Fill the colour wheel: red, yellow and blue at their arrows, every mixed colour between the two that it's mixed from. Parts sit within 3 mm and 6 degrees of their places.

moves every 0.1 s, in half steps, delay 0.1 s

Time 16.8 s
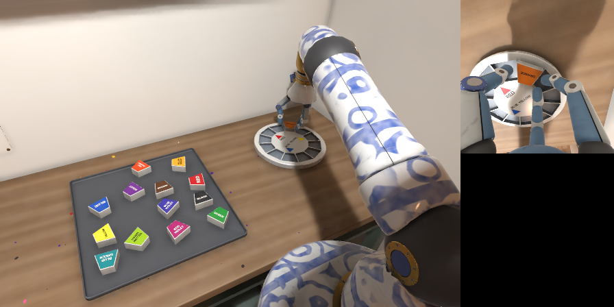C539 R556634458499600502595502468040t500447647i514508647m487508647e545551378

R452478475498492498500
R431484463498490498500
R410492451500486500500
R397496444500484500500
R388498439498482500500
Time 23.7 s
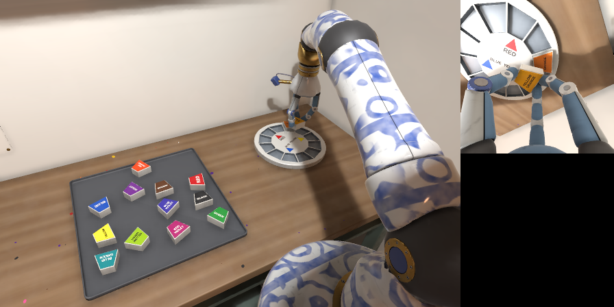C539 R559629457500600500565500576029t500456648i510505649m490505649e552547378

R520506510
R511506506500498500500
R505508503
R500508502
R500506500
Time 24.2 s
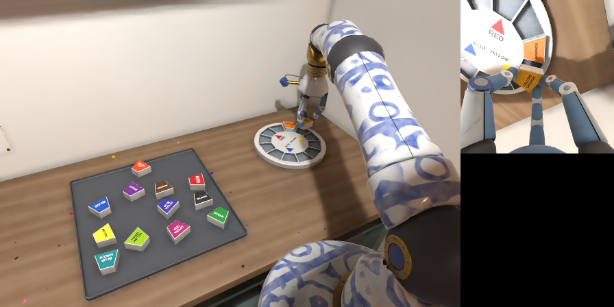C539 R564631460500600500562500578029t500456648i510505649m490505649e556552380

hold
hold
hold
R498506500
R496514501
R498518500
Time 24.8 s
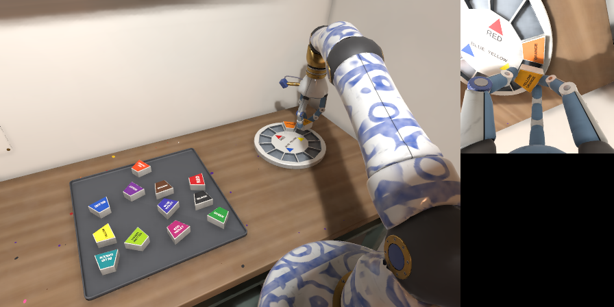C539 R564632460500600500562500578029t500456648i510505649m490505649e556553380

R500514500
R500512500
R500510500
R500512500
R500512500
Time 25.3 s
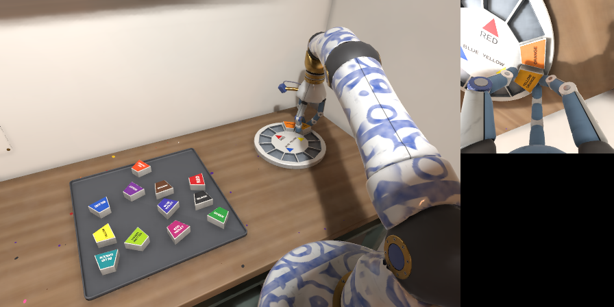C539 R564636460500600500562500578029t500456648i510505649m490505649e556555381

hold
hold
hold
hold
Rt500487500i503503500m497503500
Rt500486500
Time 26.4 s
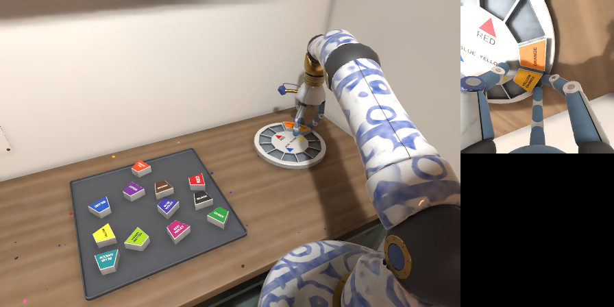C539 R564638460500600500562500578045t500442647i514509648m486509648e556556381

Ri499499498
Ri499499499m501499499
hold
hold
R500488500
R500476500
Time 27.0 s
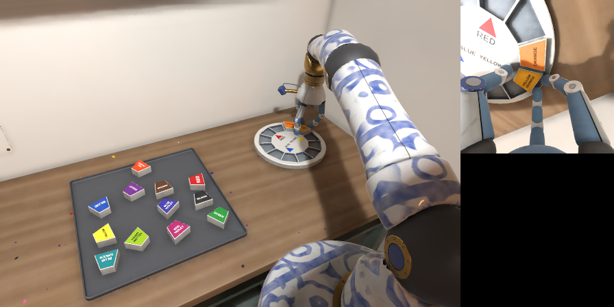C539 R564638460500600500562500578040t500447646i513508647m487508646e556556381

R496470491
R485472479500498500500e474452485
R469478457
R455486438500498500500
R442492416500496500500
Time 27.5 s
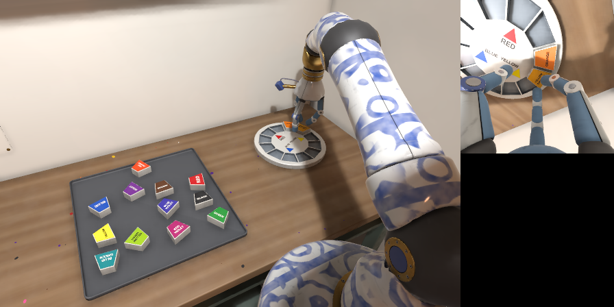C539 R558631452500600501561500579040t500447646i513508647m487508646e549540375

R431496402
R425500395498496500500
R425500395498496500500
R426500397498496500500
R425502395496496501500
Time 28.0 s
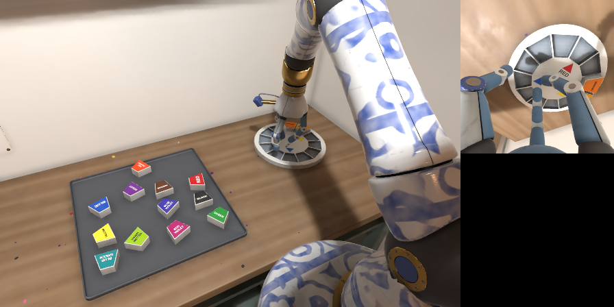C539 R540631427500600502558499581040t500447646i513508647m487508646e538522361

R426502397496496501500
R426500397498494500500
R424500397
R424500397498496500500
R426500397498496500500
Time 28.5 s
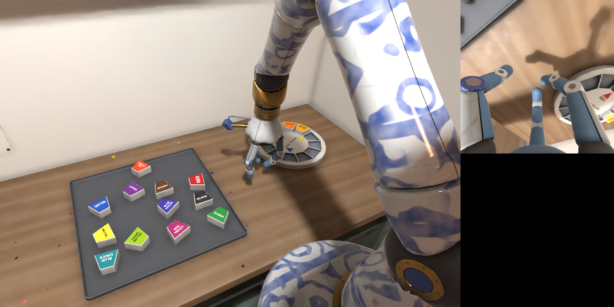C539 R520631399500600501555499584040t500447646i513508647m487508646e530510344

R428500398498496500500
R434500407498496500500
R441502422498496500500
R455504442
R469506457498498500500
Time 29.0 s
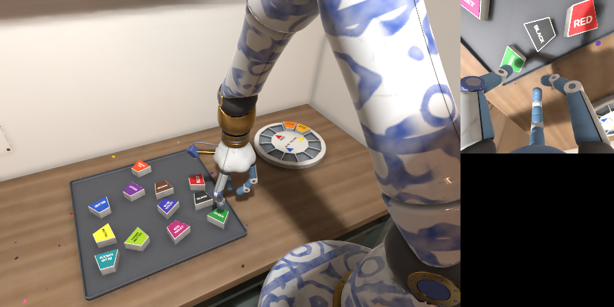C539 R503631375500600501551499586040t500447646i513508647m487508646e525504329

R483508475
R491508487
R497506495
R498506498
hold
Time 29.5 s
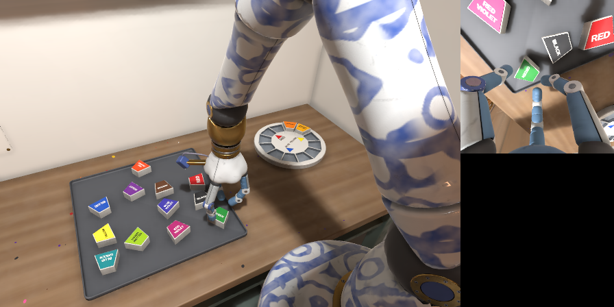C539 R499633369500600500551500586040t500447646i513508647m487508646e522505326

R500500502
hold
hold
R500506500
R500514498
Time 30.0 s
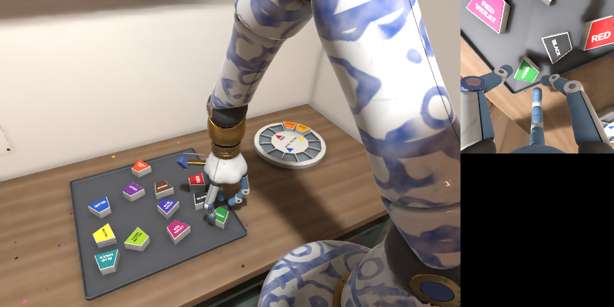C539 R499634370499600500551500586040t500447646i513508647m487508646e522505327

R500522498
R500524500
R500518502
R500512500
R500506500
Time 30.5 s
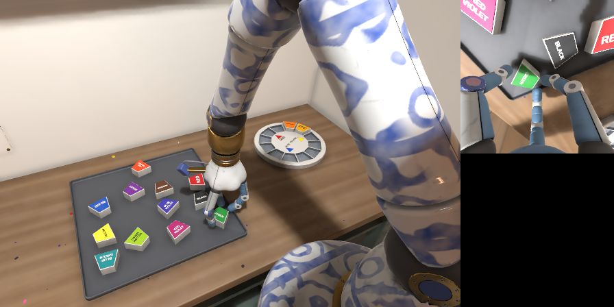C539 R499639369500600500551500586040t500447646i513508647m487508646e520507329

hold
hold
Rt500511500i496498500m504498500
hold
Rt500510500
Rt500509500i497497500m504498500
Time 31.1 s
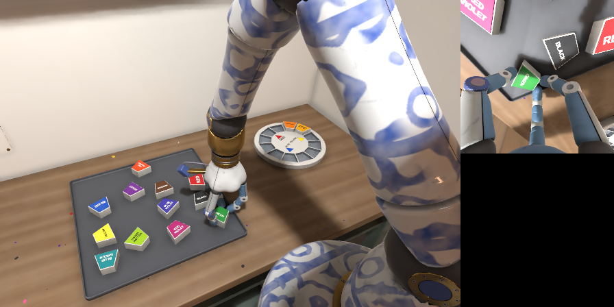C539 R499639369499600500551500586030t500456647i510507647m489507647e520508330

R500500500t500510500m503497500
Ri498496500m502496500
Ri498494499m502494500
Ri497493499m502493499
Ri496491497m503491497
Ri495490496m505490496
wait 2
R500488500
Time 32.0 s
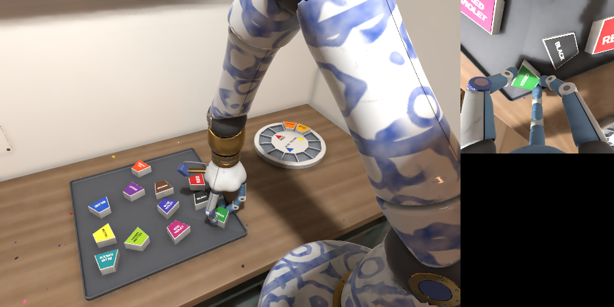C539 R499639370499600500551500586028t500456648i509505648m491505648e520508330

R500472500
R502462500
R505460503500498498500
R513468512500492498500
R523478524500484500500
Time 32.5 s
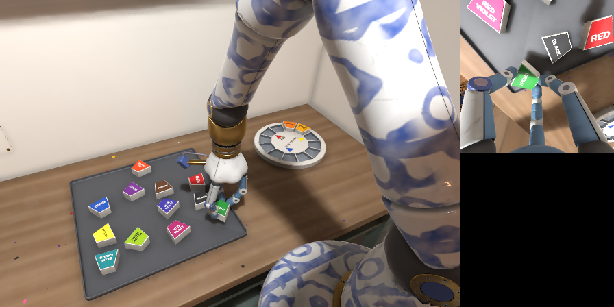C539 R499632370500600500550500586028t500455648i510504648m491504648e523504326

R541488541500472500500
R557494558500462500500
R572498573500452500500
R582500583500446500500
R587500586500442498500
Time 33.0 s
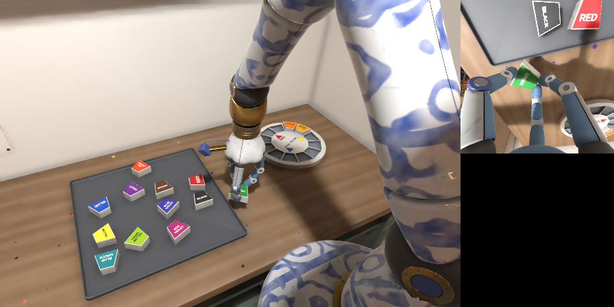C539 R514629385500600500518500598028t500455648i510504648m491504648e533504336

R588500588500440498500
R588498588502440500500e542522555
R588500588502442500500
R588500588500442500500
R587500586500440500500
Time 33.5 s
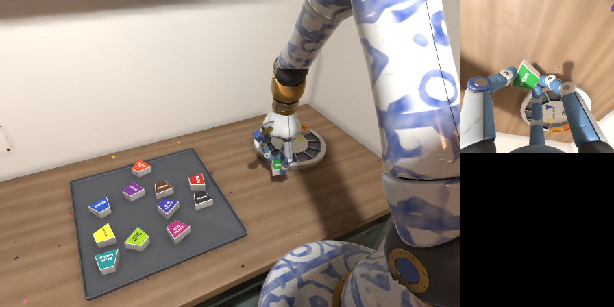C539 R535629407500600500469500595028t500455648i510504648m491504648e542509349

R582498579502444500500
R572498571502452500500
R557502558502462500500
R544504544502470500500
R529504531502480498500
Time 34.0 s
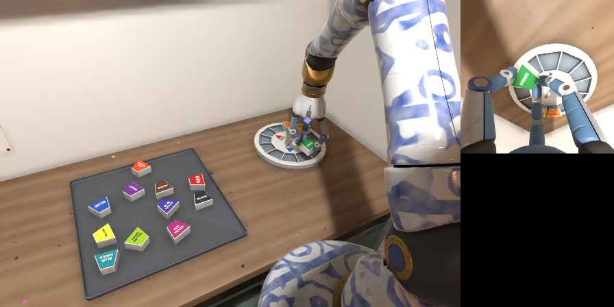C539 R556629428499600500427500569028t500455648i510504648m491504648e557519362

R516508519500488500500
R508510511500492500500
R505510503
R500506500
R500506500502500500500
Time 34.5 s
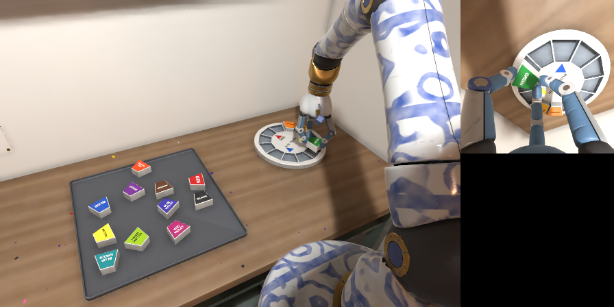C539 R560631432500600500421500562028t500455648i510504648m491504648e559522365

hold
hold
hold
R498506500
R498512500500502500500
R498516500
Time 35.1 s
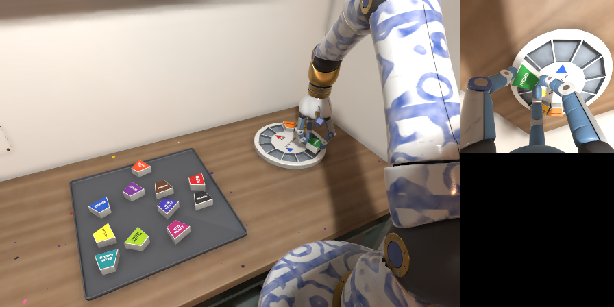C539 R560633432500600500421500562028t500455648i510504648m491504648e559522365

R500516500
R500512500
R500510500
R500512500
R500512500
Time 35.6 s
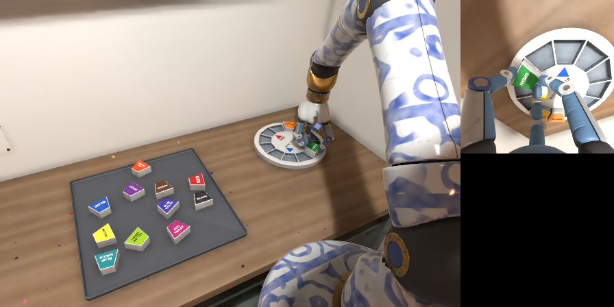C539 R560637432500600500422500562028t500455648i510504648m491504648e559524367

hold
hold
Rt500488499i502501500m497502500
Rt500486500i504502500
Rt500486500
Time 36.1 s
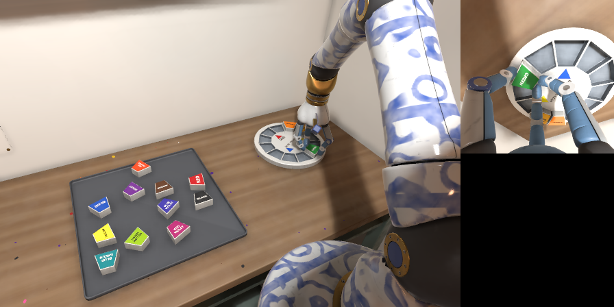C539 R560638432500600500422500562029t500453648i509504648m491504648e559525367

Rt500492499m496502500
Rt500500499i500500501m498501500
R500500500t500503499m499500500
Rt500504500i498499500m501500500
Ri497499500
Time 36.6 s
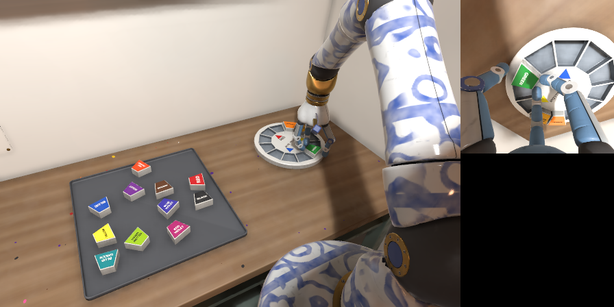C539 R560638432500600500422500562041t500443647i512505649m487506648e559525367

Ri497499500
Ri497499499
hold
Ri500500499
Ri503500500
Ri505500500
Ri503500501
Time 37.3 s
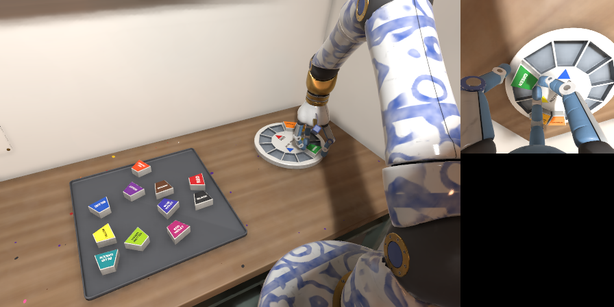C539 R560638432500600500422500562038t500444647i509505648m488506648e559525367

hold
Ri499500501
R500492500i498500501
R498480500i498501501
R491472496i499501499
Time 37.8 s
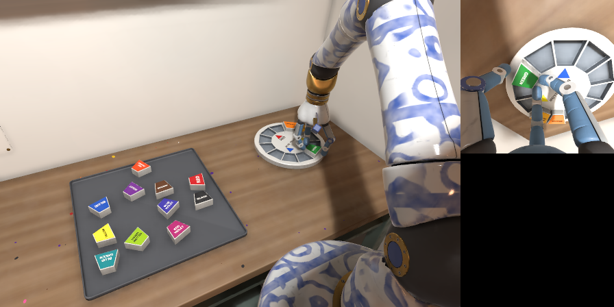C539 R560637432500600500422500562039t500444647i511505649m488506648e559525367

R483470489t500502500i503502500m499501500
R468474474t500503500m499501499
R450482457i504502500
R431492443
R417498433t500501499i502501499
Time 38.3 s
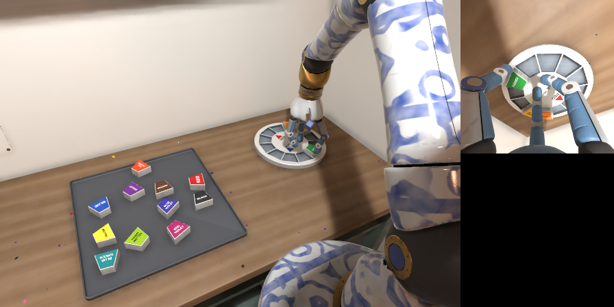C539 R551630425500600501422500562040t500446647i513507649m487507647e555518361

R409500427i500501499
R407498423i499500499
R407498425498502500500i499500499
R407500425
R407500425
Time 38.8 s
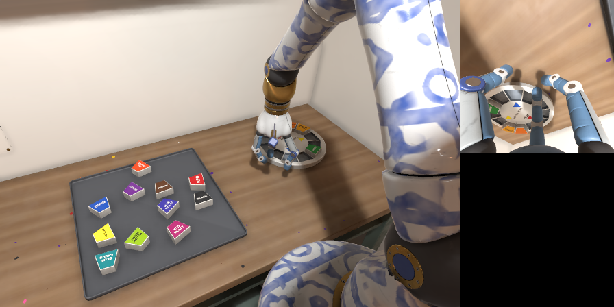C539 R526630405500600501422500563039t500447646i513508647m487507647e544510351

R407500425
R409500425
R409500425
R407500425
R407500425
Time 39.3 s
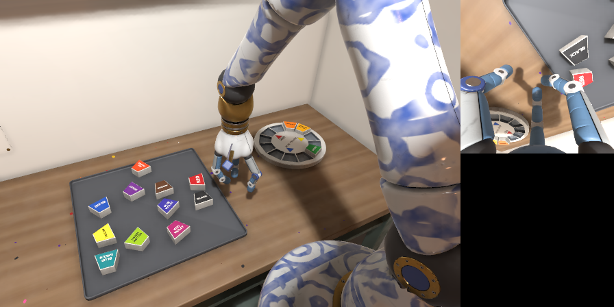C539 R499630382501600500422500563039t500447646i513508647m487507647e530506338

R407500427
R407498427500502502500e455504460
R415500432e457506462
R424500438
R441502453
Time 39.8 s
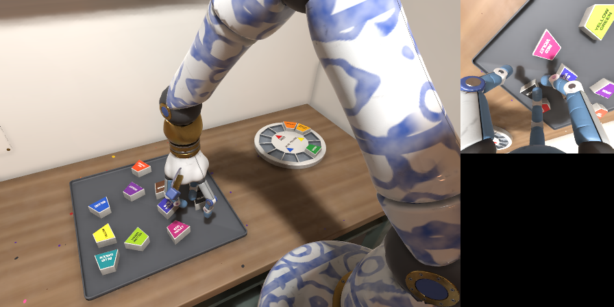C539 R477630365500600500423500564039t500447646i513508647m487507647e521507330

R458506466
R473506479
R485508489
R495508495
R498506498
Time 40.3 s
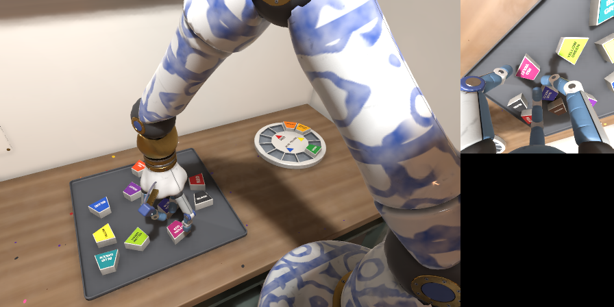C539 R469632358500600500423500564039t500447646i513508647m487507647e515509326

R500504500
hold
hold
R500508500
R500516498
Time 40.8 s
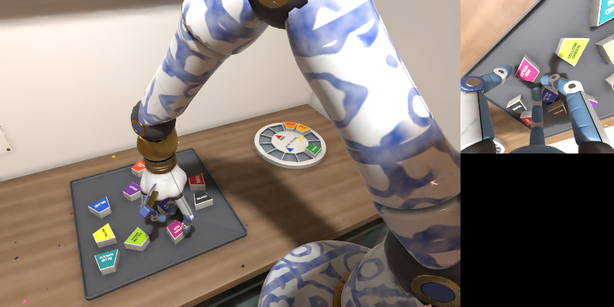C539 R468633357500600500423500564039t500447646i513508647m487507647e515510326

R500522498
R500524498
R500520500
R500512500
hold
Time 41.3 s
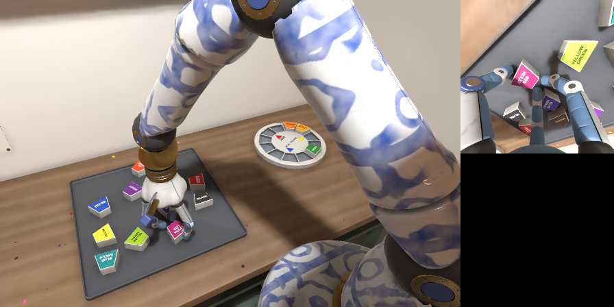C539 R468639357500600500423500564039t500447646i513508647m487507647e512512328

R500502500
hold
hold
Rt500511500i496498500m504498500
hold
Rt500510500
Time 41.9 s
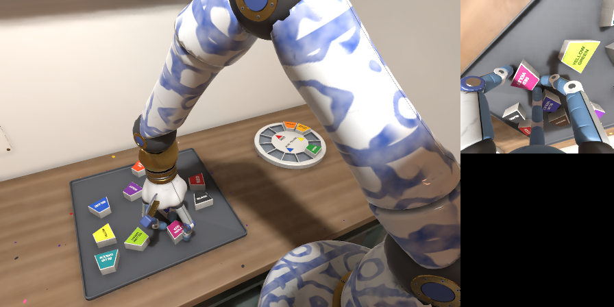C539 R468639357500600500423500564034t500453646i512507647m488507647e511513328

Rt500509500i496497500m504497500
Rt500509500
Ri498496500m503496500
Ri497493498m505493497
Rt500508499i495491497m506491496
Ri495490496m505491496
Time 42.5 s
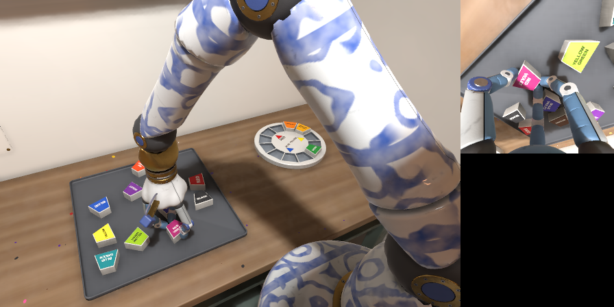C539 R468639357500600500423500564028t500457648i510506649m491506649e512513328

hold
hold
R500486500
R502472500
R502462502500502500500
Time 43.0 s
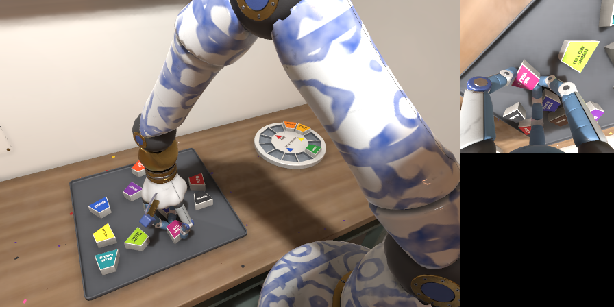C539 R468637357500600500423500564027t500455648i509505648m491505648e513511327

R503458504500504500500
R511466512500512500500
R519478525500522500500
R534488544500536500500
R547494560500552500500
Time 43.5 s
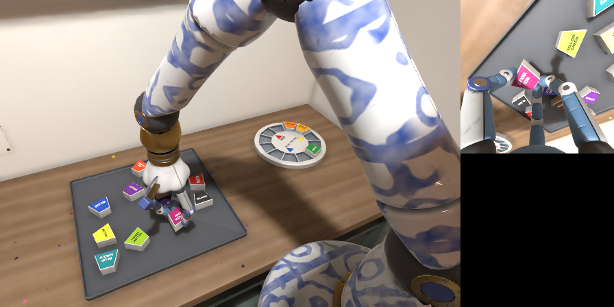C539 R471629361500600500431500573027t500455648i509505648m491505648e518508327

R560498575498566500500
R569500586498576500500
R572500593500580498500
R572498593500582498500
R572500591500582500500
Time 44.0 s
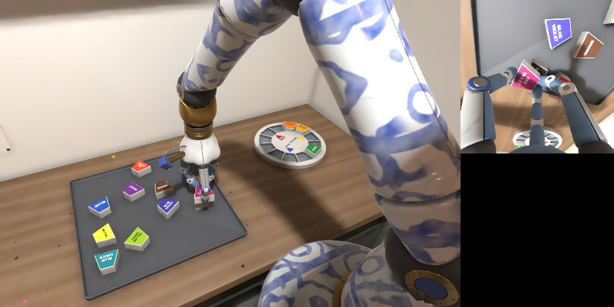C539 R487629381500600499484501599027t500455648i509505648m491505648e520509333

R572498591502580500500
R574498593502580500500
R572498591502580500500
R572500591500580500500
R572500591500580500500
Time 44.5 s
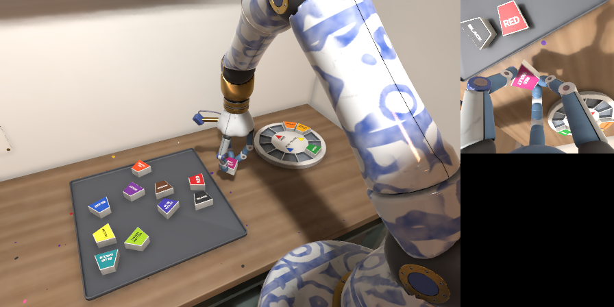C539 R506629406499600499557501582027t500455648i509505648m491505648e522515344

R572500591502580502500
R572498591502580502500
R566498584502574500500
R558500576502566500500
R545500560502554500500
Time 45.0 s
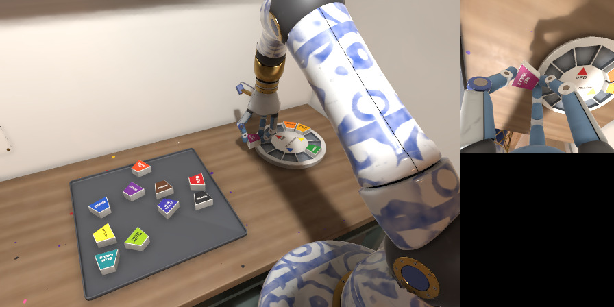C539 R525629431498600499598502522027t500455648i509505648m491505648e526527359

R536502546502540500500
R525504532502526500500
R516506519502518502500
R506508509500510502500
R503506505500504500500
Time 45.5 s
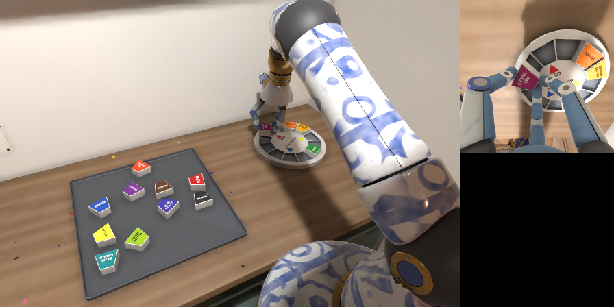C539 R534630443498600500599502486027t500455648i509504648m491505648e530536367

R500506502
hold
R500502498
hold
hold
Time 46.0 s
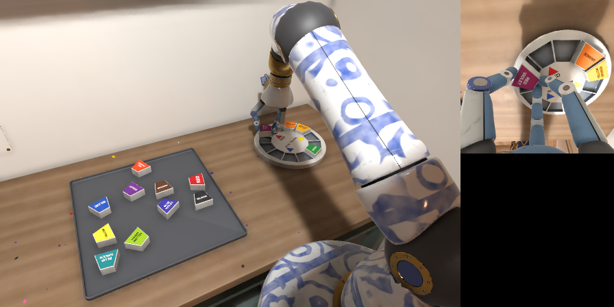C539 R534631443498600500599502485027t500455648i509504648m491505648e530537367

hold
R504504499
R506510499
R504514499
R500514500
R500514500
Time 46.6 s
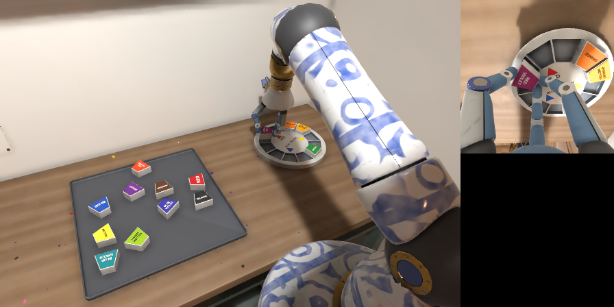C539 R535634443498600500599502485027t500455648i509504648m491505648e530537368

R500514500e493512504
R500514500
R500512500500500498500
R502510500
R500510500
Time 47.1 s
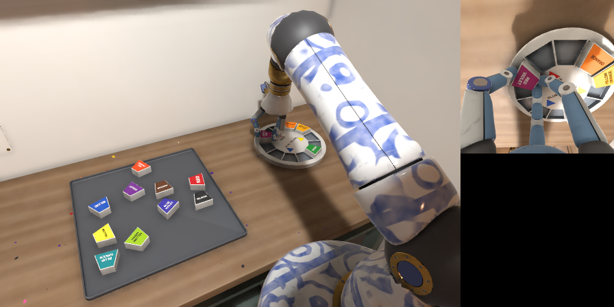C539 R535637443499600500599501485027t500455648i509504648m492505648e529540369

hold
hold
Rt500488499i504502500m496502500
Rt500486500
Rt500486500
